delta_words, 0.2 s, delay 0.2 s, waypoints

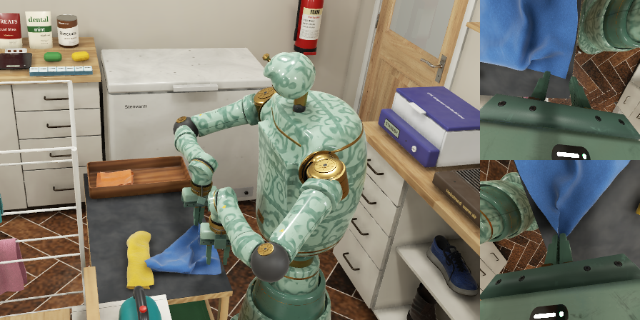R -46 1089 1465, -3 100 -2, -96 -4 -29, 2. L 23 1083 1272, -2 100 0, 100 2 9, 38. Base. Camera 1132, 4 50 87, 100 -8 0

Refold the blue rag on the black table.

R near 1 tipaway 0 close 2 L right 1 down 15 tipaway 0 close 3 B500500500
